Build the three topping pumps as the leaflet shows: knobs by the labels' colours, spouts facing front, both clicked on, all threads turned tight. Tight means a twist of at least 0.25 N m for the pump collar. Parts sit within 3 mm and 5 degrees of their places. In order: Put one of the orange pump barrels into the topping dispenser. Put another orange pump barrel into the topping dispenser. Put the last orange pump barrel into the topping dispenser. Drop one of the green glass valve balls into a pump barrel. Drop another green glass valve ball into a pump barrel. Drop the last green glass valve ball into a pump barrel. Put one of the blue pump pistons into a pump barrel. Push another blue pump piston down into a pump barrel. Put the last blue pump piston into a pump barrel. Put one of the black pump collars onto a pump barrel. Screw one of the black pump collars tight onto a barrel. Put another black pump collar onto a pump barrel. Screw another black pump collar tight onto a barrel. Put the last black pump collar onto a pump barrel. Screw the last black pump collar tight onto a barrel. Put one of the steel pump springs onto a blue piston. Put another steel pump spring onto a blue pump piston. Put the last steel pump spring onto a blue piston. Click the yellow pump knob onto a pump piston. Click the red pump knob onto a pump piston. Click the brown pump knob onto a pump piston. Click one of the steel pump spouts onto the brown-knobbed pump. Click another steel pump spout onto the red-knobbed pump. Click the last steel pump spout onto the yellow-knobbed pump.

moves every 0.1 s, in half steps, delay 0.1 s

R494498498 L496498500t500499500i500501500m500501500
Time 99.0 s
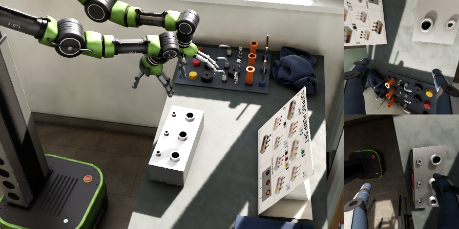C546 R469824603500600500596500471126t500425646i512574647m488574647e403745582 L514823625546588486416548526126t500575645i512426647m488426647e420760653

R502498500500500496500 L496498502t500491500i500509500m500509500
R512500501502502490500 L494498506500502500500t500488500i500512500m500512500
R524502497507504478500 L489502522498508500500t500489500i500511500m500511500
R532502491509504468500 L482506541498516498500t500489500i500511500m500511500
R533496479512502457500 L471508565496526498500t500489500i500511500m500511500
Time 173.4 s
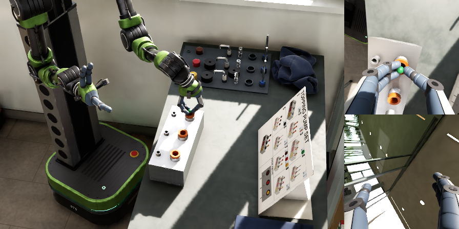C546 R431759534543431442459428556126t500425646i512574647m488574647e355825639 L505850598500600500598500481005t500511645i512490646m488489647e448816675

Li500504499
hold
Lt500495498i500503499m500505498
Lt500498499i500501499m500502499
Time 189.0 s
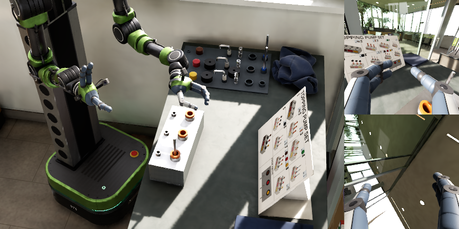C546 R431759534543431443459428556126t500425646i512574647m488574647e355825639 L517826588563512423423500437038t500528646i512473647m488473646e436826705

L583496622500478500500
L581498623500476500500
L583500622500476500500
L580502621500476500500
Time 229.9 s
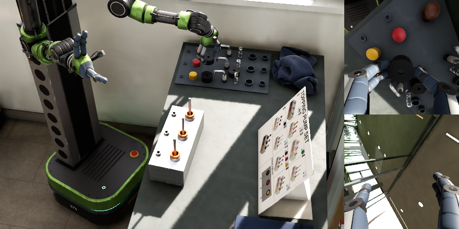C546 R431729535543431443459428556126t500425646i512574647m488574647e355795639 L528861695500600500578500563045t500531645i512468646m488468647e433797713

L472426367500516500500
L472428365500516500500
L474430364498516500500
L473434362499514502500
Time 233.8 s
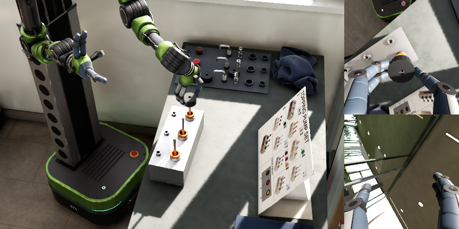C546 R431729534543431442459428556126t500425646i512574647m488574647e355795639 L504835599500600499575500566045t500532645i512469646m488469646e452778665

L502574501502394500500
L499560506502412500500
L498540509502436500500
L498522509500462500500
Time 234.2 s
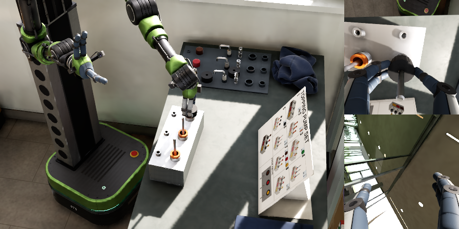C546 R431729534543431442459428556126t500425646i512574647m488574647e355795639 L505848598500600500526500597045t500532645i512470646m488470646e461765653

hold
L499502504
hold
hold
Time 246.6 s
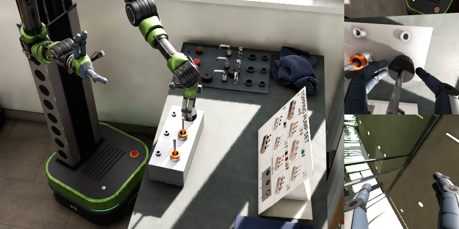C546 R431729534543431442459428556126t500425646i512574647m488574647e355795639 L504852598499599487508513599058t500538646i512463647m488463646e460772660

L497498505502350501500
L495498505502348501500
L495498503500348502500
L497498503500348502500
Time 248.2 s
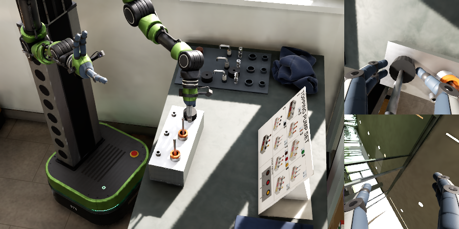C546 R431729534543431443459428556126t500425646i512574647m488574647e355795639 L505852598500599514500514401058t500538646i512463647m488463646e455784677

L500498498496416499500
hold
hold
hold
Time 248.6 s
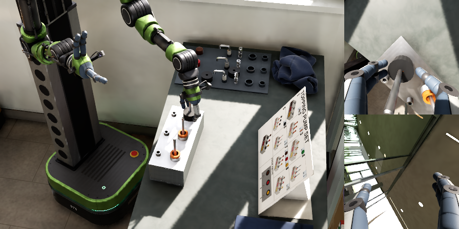C546 R431729534543431442459428556126t500425646i512574647m488574647e355795639 L505851598494599510543512411058t500538646i512463647m488463646e452786679

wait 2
L499500502t500496500i500504500m500504500
L499502502t500495500i500505500m500505500
Lt500495500i500505500m500505500
L499500502500506500500t500495500i500505500m500505500
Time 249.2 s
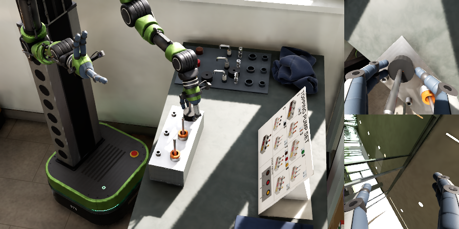C546 R431729534543431442459428556126t500425646i512574647m488574647e355795639 L505852598494599510544512411053t500536646i512465647m488466646e451786679

L499500502502534500500t500499500i500505500m500500501
L497500503502568500500t500496499i500503500m500502500
L497500503500604500500t500489497i500507498m500508498
L496500501500630500500t500482495i500511497m500513497
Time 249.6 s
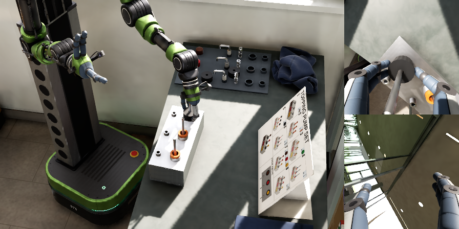C546 R431729534543431442459428556126t500425646i512574647m488574647e355795639 L505852598496599512531513406049t500534646i512469647m488467647e452786679

L495500503498644500500t500481495i500511497m500513497
L495498503498650500500
L495498505499652502500
L495498505499652502500
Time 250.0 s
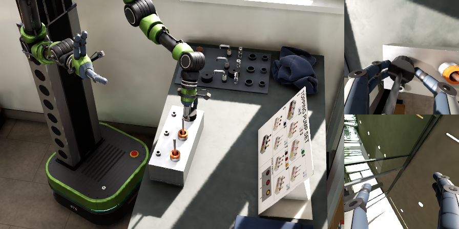C546 R431729534543431442459428556126t500425646i512574647m488574647e355795639 L504852598507599511451513414046t500532645i512470646m488469646e458782674

L496498507500652502500
L496498507500652502500
L498498509500654502500
L498498509502654501500
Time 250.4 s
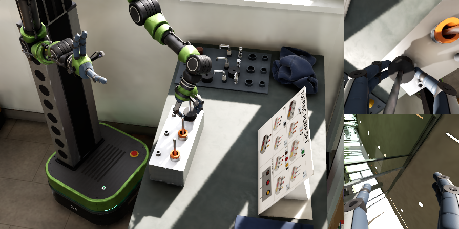C546 R431729534543431442459428556126t500425646i512574647m488574647e355795639 L504852598513599503406514468046t500532645i512470646m488469646e462777669

L500498510502652501500
L500498510504652501500
L502498510504652501500
L502498510504652499500
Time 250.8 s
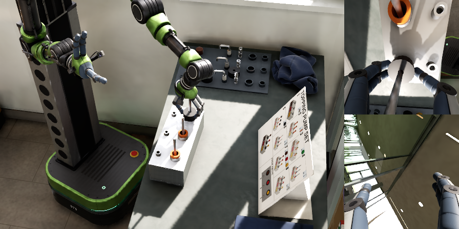C546 R431729534543431442459428556126t500425646i512574647m488574647e355795639 L504853598511599492414513548046t500532645i512470646m488469646e465770662

L504498507502652500500
L504498507502652500500
L505498505502652500500
L505498505501652498500
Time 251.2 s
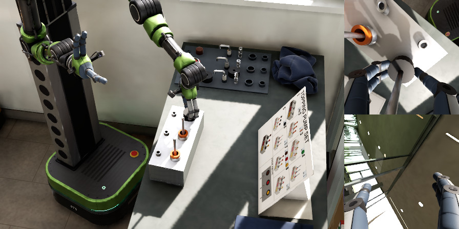C546 R431729534543431442459428556126t500425646i512574647m488574647e355795639 L504853598502599487478513597046t500532645i512469646m488469646e463769659

L505498503501652498500
L505498503501654498500
L504498501501654498500
L504498501501652498500
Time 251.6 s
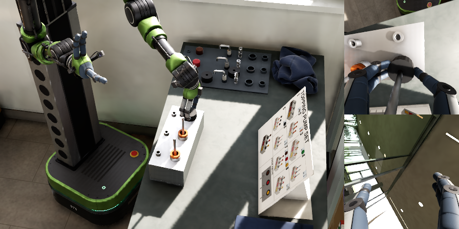C546 R431729534543431443459428556126t500425646i512574647m488574647e355795639 L505853599492599489557513581045t500532645i512469646m488468646e457775663

L502498500499652496500
L502498500500652498500
L500498500498652499500
L500498498498650499500
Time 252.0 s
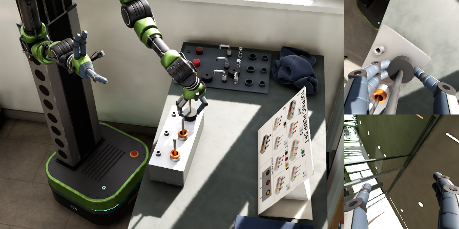C546 R431729534543431443459428556126t500425646i512574647m488574647e355795639 L505853598487599499598513512046t500531645i512469646m488468646e452782671

L498498499497640497500
L498498500497622497500
L498496500497584497500
hold
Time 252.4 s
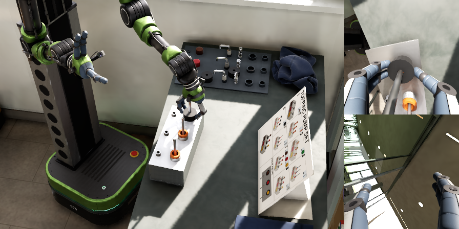C546 R431729534543431443459428556126t500425646i512574647m488574647e355795639 L505853598490599508578513439046t500532645i512469646m488468646e451786677

L500496502
hold
L500496502500502500500
hold
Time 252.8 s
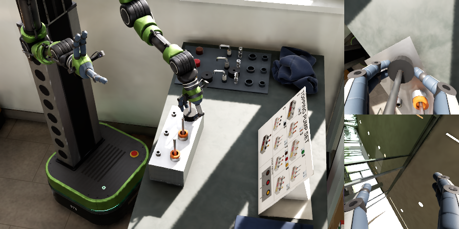C546 R431729534543431442459428556126t500425646i512574647m488574647e355795639 L505853598492599509565512425046t500531645i512469646m488468646e451786678

Lt500484496i500512498m500514497
Lt500488498i500509499m500511498
Lt500496499i500503499m500504499
L499494502t500501500i500499500m500499500
Lt500502500i500498500m500498500
L499496502500494500500t500503500i500497500m500497500
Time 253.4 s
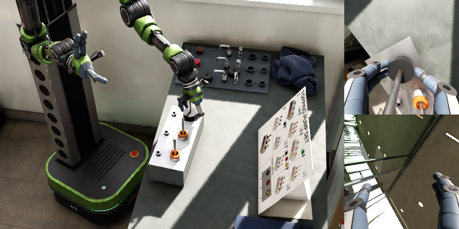C546 R431729534543431442459428556126t500425646i512574647m488574647e355795639 L505853598492599509565512425049t500533645i512468646m488466647e451786678

L499498504500466500500t500504500i500496500m500497500
L499500504500432500500t500503500i500497500m500497500
L499500506500396500500t500502500m500498500
L501498504500370500500t500502500i500499500m500499500
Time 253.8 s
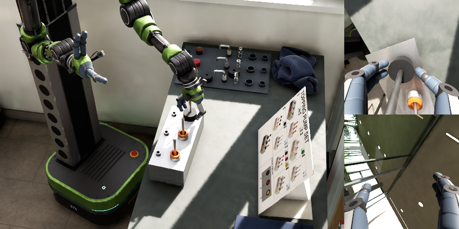C546 R431729534543431443459428556126t500425646i512574647m488574647e355795639 L505852598490599508579513440056t500537645i512464646m488463647e451786678

L501498504500356498500i500499500
L503498503500350498500
L501498504500348498500
L499496504500348498500
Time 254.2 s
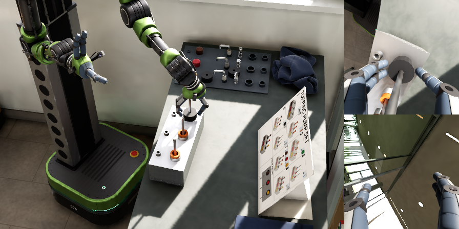C546 R431729534543431442459428556126t500425646i512574647m488574647e355795639 L505853599487599498598513512057t500538645i512464646m488463647e452783672

L499496506501348498500
L499496506501348498500
L499496506502348500500
L497496505502348500500
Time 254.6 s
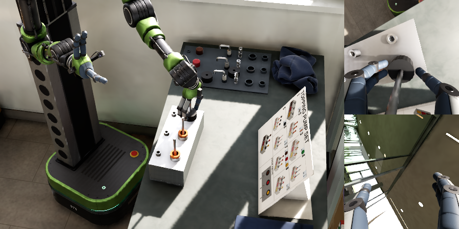C546 R431729534543431442459428556126t500425646i512574647m488574647e355795639 L505852599493599489557513581058t500538645i512463646m488463647e456777665

L497498505502348500500
L495498505502348501500
L497498505502348501500
L497496503500350502500
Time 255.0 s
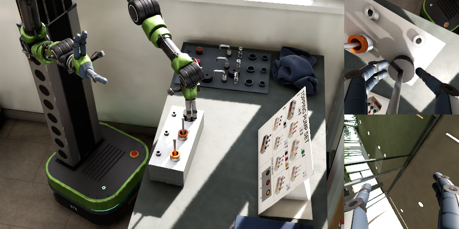C546 R431729534543431442459428556126t500425646i512574647m488574647e355795639 L504853599503599487478513597058t500538645i512463646m488463647e462770659

L497496503500350502500
L497496503500348502500
L496498501500348502500
L496498501500348502500
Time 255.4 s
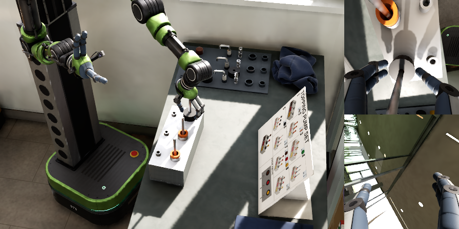C546 R431729534543431442459428556126t500425646i512574647m488574647e355795639 L504852598512599494414513549058t500538645i512463646m488463647e465769660

L496498499500348502500
L496498501499348502500
L498498500499348502500
L498498500498348500500
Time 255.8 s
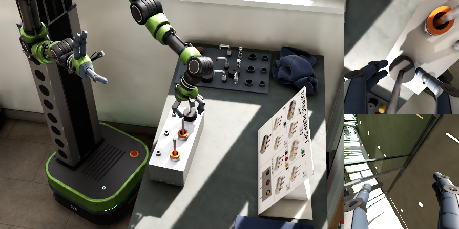C546 R431729534543431443459428556126t500425646i512574647m488574647e355795639 L504852598512599506410513459058t500538645i512463646m488463647e462777669

L500498500498348500500
L500498500498348500500
L500498500498348500500
L500498500496350501500
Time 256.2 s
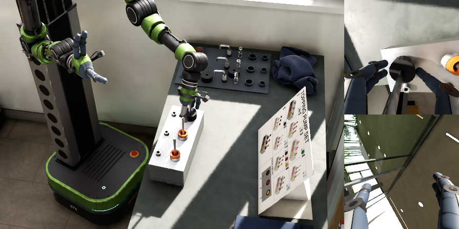C546 R431729534543431443459428556126t500425646i512574647m488574647e355795639 L505852598505599513460514409058t500538645i512463646m488463647e458782675

L500498500496362499500
L500498500496378499500
L500498498498416499500
hold
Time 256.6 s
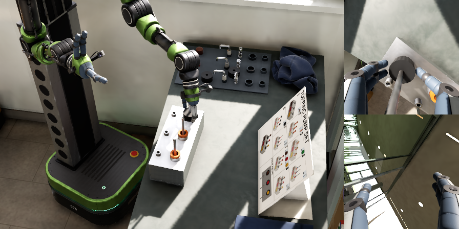C546 R431729534543431443459428556126t500425646i512574647m488574647e355795639 L505852598496599512532513406058t500538645i512463646m488463647e453786679

hold
hold
L499498502
hold
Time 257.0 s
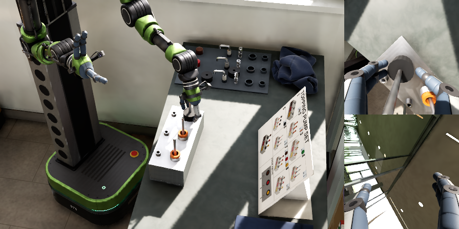C546 R431729534543431442459428556126t500425646i512574647m488574647e355795639 L505852598495599511544512411058t500538645i512463646m488463647e452786679

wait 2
L499500502t500495500i500505500m500505500
L499502502
Lt500495500i500505500m500505500
L499500502500506500500t500495500i500505500m500505500
L499500502500534500500t500500501i500500501m500501500
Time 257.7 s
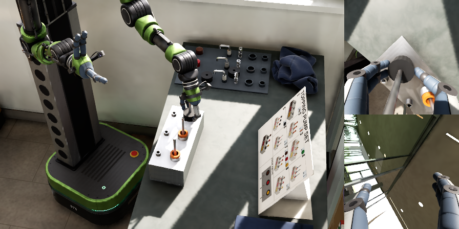C546 R431729534543431442459428556126t500425646i512574647m488574647e355795639 L505853598495599511544512411049t500534645i512467646m488467647e452786679

L497500503500572500500t500494499i500505499m500505499
L497500503500610500500t500487497i500510498m500509498
L496500501500634500500t500481495i500513497m500513497
L494500501498648500500m500511498
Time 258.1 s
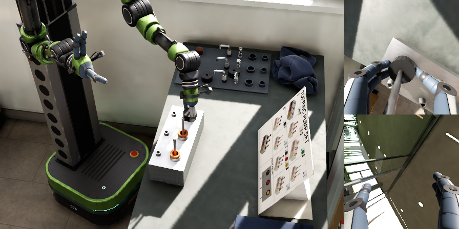C546 R431729534543431442459428556126t500425646i512574647m488574647e355795639 L505853598500599513507513401046t500533645i512469646m488469646e453785678

L495498503499656502500t500481495i500513497m500512498
L495498505499658502500
L495498505499660502500
L496498507499658502500
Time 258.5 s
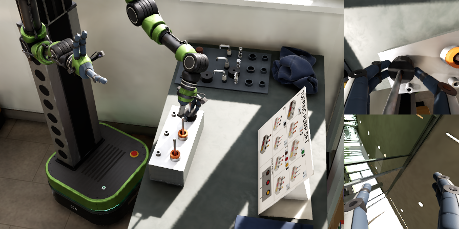C546 R431729534543431442459428556126t500425646i512574647m488574647e355795639 L504853598510599509431514429046t500533645i512469646m488470646e458781674

L496498507500658502500
L498498509502658501500
L498498509502658501500
L500498510502658501500
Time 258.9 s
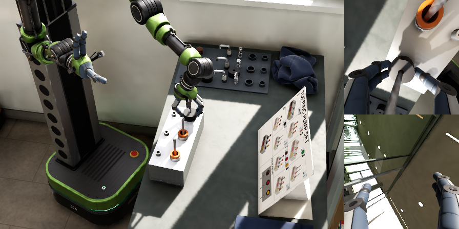C546 R431729534543431442459428556126t500425646i512574647m488574647e355795639 L504853598514599498401514507046t500532645i512469646m488470646e463774666

L500498510502658501500
L502498510504658501500
L504498507504658499500
L504498507504658499500
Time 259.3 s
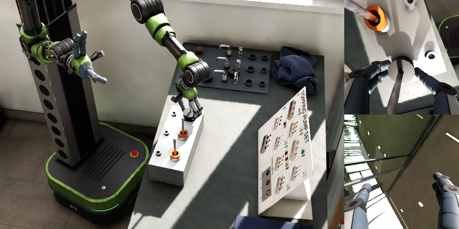C546 R431729534543431442459428556126t500425646i512574647m488574647e355795639 L504853598507599489441514580046t500532645i512469646m488469646e465769659

L506498507502658500500
L505498505501658498500
L505498505501658498500
L505498503501658498500
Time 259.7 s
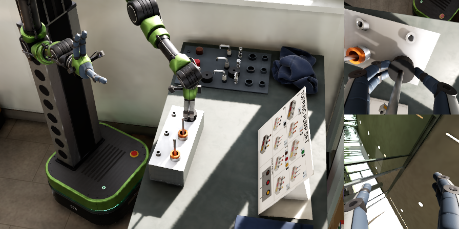C546 R431729534543431442459428556126t500425646i512574647m488574647e355795639 L504853598496599487522514597046t500532645i512469646m488469646e460771660

L504498501501658498500
L504498501501660498500
L504498499501658496500
L502498500499650496500
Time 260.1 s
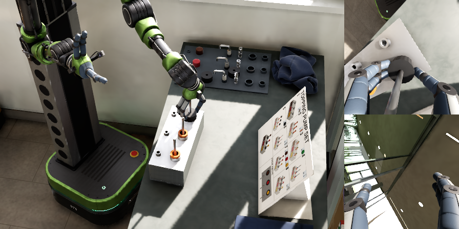C546 R431729534543431443459428556126t500425646i512574647m488574647e355795639 L505853598488599494588514545046t500532645i512469646m488469646e454779667

L502498500499638496500
L502498500499616496500
L500498500500594498500
L500498502500580498500
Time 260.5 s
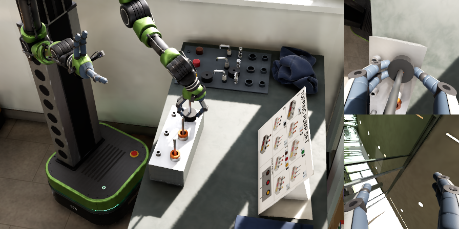C546 R431729534543431443459428556126t500425646i512574647m488574647e355795639 L505853598488599503596513475045t500531645i512468646m488469647e451784674

L499498504500574500500t500483496i500516497m500513497
L502500508500572500500
L503500512500568500500t500485496i500519495
L502500508498550500500
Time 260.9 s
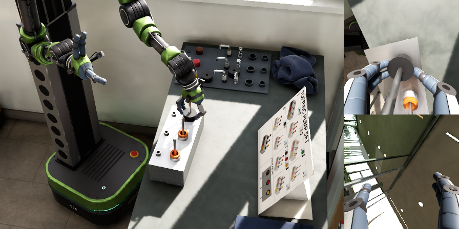C546 R430729534543431442459428556126t500425646i512574647m488574647e355795639 L505853597490599508579512440045t500531645i512467647m488470647e451785677

hold
Li500515497m500514497
hold
hold
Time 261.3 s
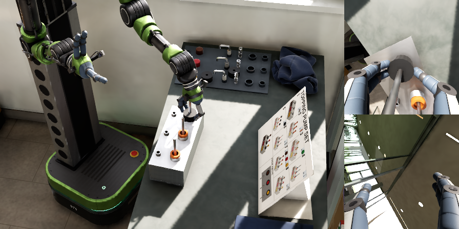C546 R431729534543431443459428556126t500425646i512574647m488574647e355795639 L505853598492599508569512428045t500531645i512468646m488468647e451786678

hold
L501498506t500488498i500512498m500511498
Lt500496499i500504499m500504499
Lt500501500i500499500m500499500
L501494506t500502500i500498500m500498500
L503476514500500500500t500503500i500497500m500497500
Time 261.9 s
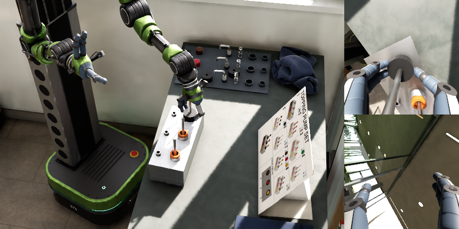C546 R431729534543431442459428556126t500425646i512574647m488574647e355795639 L505853597492599508568511427049t500532645i512466646m488466647e451786678

L510458524500496500500t500504500i500496500m500497500
L528454557497486497500t500510501i500492500m500491500
L547464592495478495500i500493500m500492500
L561478617494470493500m500495500
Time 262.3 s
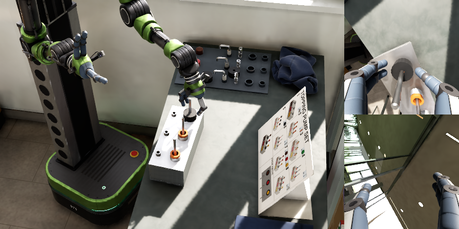C546 R431729534543431443459428556126t500425646i512574647m488574647e355795639 L508847602493599507570510430062t500540645i512461647m488460647e450787681

L570490629494468491500t500503500
L571498633494466491500
L573504633493464489500i500499500
L573508633496464491500
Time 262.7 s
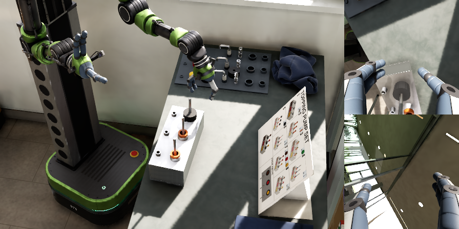C546 R431729534543431443459428556126t500425646i512574647m488574647e355795639 L519846622496600502582504443069t500544646i512458646m488457647e448792692

L573512633498462492500
L571514631499462496500
L572516631500462498500
L572520631500464498500
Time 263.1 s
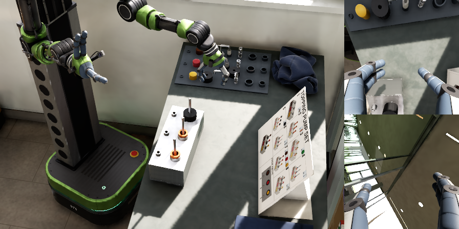C546 R431729534543431443459428556126t500425646i512574647m488574647e355795639 L531848642499600500592500461069t500544646i512457646m488457647e446794700

L572524631501464498500
L572528631502464500500
L572530629502462500500
L572532627502462500500
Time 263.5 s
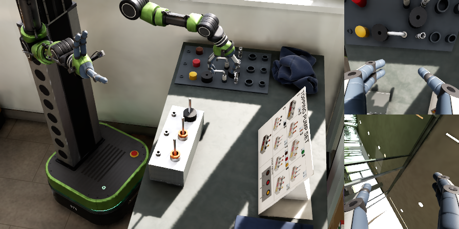C546 R431729535543431443459428556126t500425646i512574647m488574647e355795639 L543852663500600500598500480069t500544646i512457646m488457647e448794704

L569536625502464500500
L566546622501468498500
L559556609500470498500
L541568577
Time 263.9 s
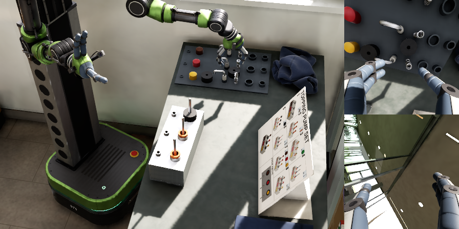C546 R431729535543431443459428556126t500425646i512574647m488574647e355795639 L556859685500600500600500502069t500544646i512457646m488457647e456792707

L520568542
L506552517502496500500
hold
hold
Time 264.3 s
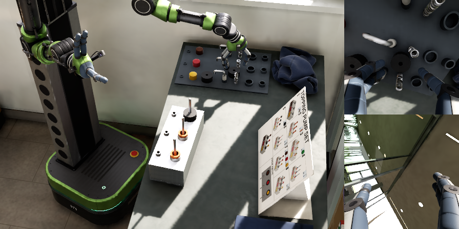C546 R431729535543431443459428556126t500425646i512574647m488574647e355795639 L559868690500600500600500507069t500544646i512457646m488457647e459791708

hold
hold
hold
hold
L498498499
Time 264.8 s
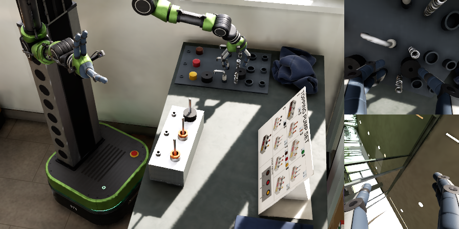C546 R431729535543431443459428556126t500425646i512574647m488574647e355795639 L559869690500600500600500507069t500544646i512457646m488457647e460791708

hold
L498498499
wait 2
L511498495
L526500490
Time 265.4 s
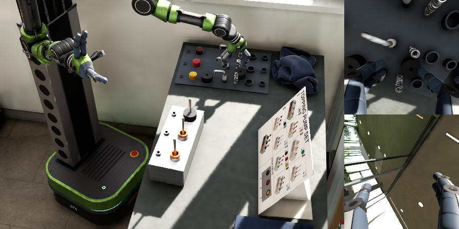C546 R431729535543431443459428556126t500425646i512574647m488574647e355795639 L559869690500600500600500507069t500544646i512457646m488457647e460791708

L538498487
L538500487
L529498491
hold
